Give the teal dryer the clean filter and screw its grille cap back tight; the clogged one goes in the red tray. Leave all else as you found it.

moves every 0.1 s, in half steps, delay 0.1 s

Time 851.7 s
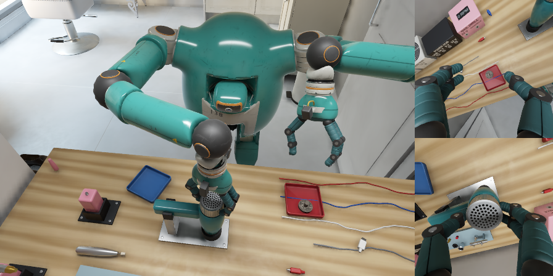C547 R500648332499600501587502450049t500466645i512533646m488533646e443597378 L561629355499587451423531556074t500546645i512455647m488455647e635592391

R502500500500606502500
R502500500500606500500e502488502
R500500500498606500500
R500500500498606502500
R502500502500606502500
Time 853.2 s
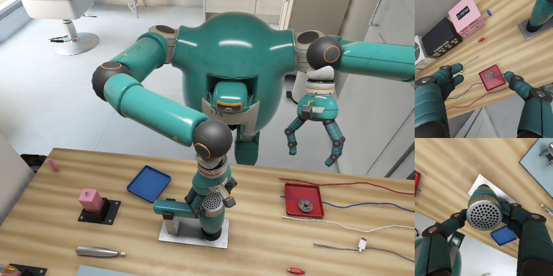C547 R500648332499600502413500450049t500466645i512533646m488533646e443593379 L561629355499587452423531556074t500546645i512455647m488455647e635592391

R500500500500522500500
R500500500500516502500
R500500500500512502500
R500500500500510500500
R500500500500510500500
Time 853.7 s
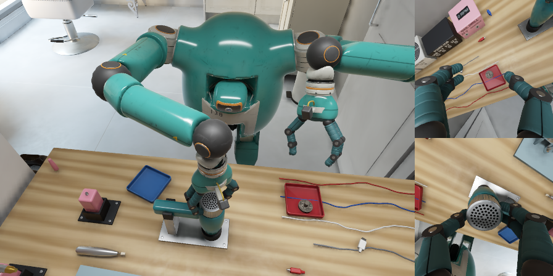C547 R500648332499600501406499465049t500467645i512533646m488533646e443592379 L561629355499587452423531556074t500546645i512455647m488455647e635592391

R500500500500512500500
R500500500500512502500
R500500500500512502500e502490502
R500500500500512500500
R500500500500512500500
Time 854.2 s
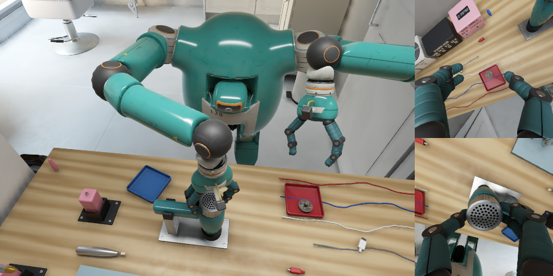C547 R500648332499600501404499473049t500467645i512533646m488533646e443592379 L561629355499587452423530557074t500546645i512455647m488455647e635592391

R500500500500512500500
R500500500500498500500
hold
L500502500
hold
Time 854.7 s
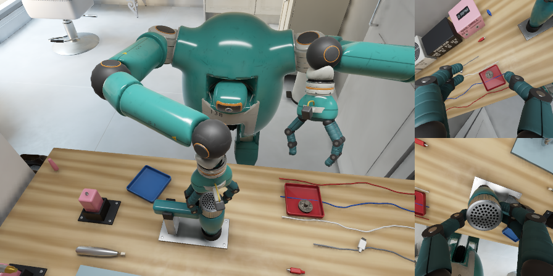C547 R500648332499600501404500474049t500467645i512533646m488533646e443592379 L561629355499587451423531556074t500546645i512455647m488455647e635592391

hold
Rt500517496i500486497m500486497 Lt500508500i500492500m500492499
R500500500500500500500t500501500i500499500m500499500 Lt500517500i500483500m500483499
Rt500499500i500501500m500501500 Lt500524500i500477500m500480500
Rt500497500i500502500m500502500 Lt500520501i500481500m500479500
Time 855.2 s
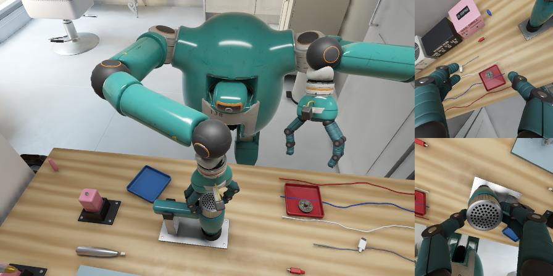C547 R500648332499600501404500473052t500465645i512534646m488534647e443591379 L561630355499587452423531556096t500557646i512444647m488445647e635592391

Rt500497500i500503500m500503500 Li500487500m500485500
R500498500500500500500t500493500i500508500m500508500 Lt500506500i500493500
R500484500t500484500i500516500m500517500 Lt500504499
R498466502500498500500t500478500i500522500m500522500 Lt500502499i500499500
R489446510496492501500t500474500i500523500m500526500
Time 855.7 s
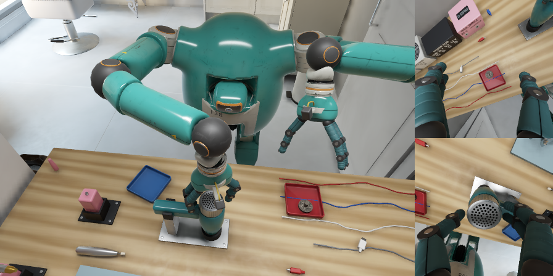C547 R500645332499600502404500473083t500449646i512549647m488550647e443590379 L561630355499587452423531557126t500575646i512426647m488426647e635592391

R478440517492486501500t500476500i500521500m500520500
R465452527488478502500t500483500m500514500
R456472536484472500500t500492500i500510500m500509500
R451482539482470500500t500497500m500505500
R451484539482470502500i500503500e429482540
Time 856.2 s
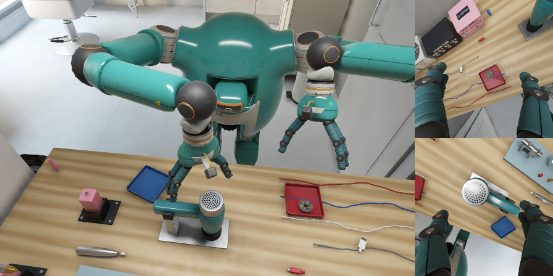C547 R492635339499600491410495457126t500425646i512572647m488573647e433584384 L561630355499587452423530557126t500575645i512426647m488426647e635592391

R451486539484468504500
R453486539485468506500
R451486539483470506500t500501500
R451486539483470506500
R451486539483470508500
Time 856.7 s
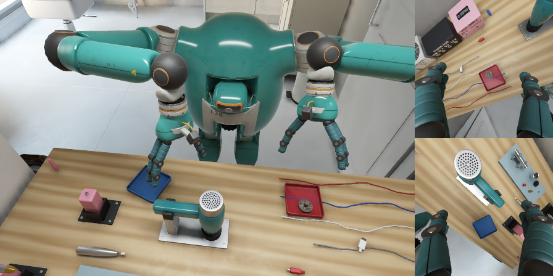C547 R479631349500597474426482435126t500425646i512574647m488574647e414581396 L561630355499587452423530557126t500575645i512426647m488426647e635592391

R451486539483472510500
R453486539483472510500
R453486539483472510500
R454486536485474512500
R458488534487476512500
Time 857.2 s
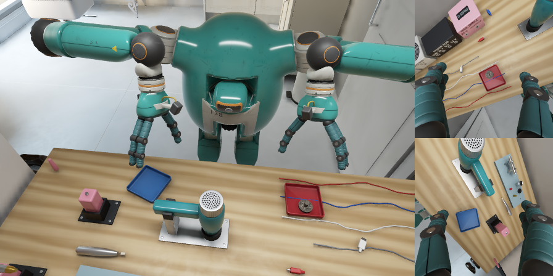C547 R466627359501591459448465422126t500425646i512574647m488574647e399581412 L561630355499587452423530557126t500575645i512426647m488426647e635592391

R469492524489482510500
R478494517493488507500
R489496510496494503500
hold
hold
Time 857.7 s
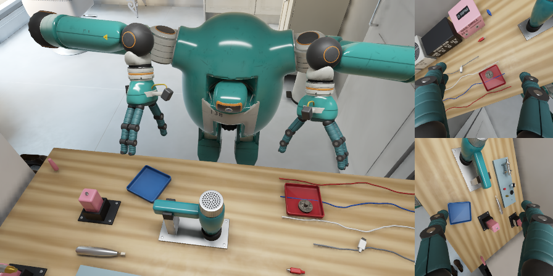C547 R460625364501588452461456419126t500425646i512574647m488574647e392582424 L561630355499587452423531556126t500575645i512426647m488426647e635592391

hold
hold
hold
hold
hold
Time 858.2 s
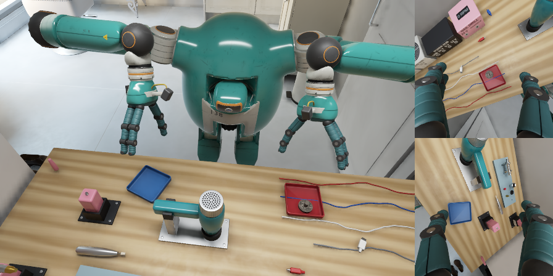C547 R460625364501588452461456419126t500425646i512574647m488574647e392582423 L561630355499587452423531556126t500575645i512426647m488426647e635592391

hold
hold
hold
hold
hold
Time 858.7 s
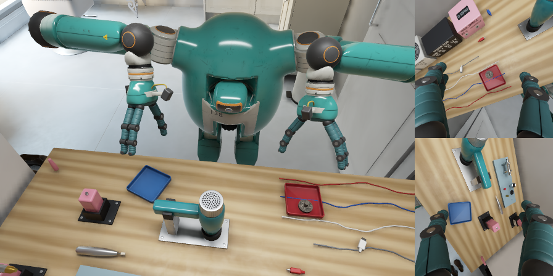C547 R460625364501588452461456419126t500425646i512574647m488574647e392582423 L561630355499587452423531556126t500575645i512426647m488426647e635592391

done
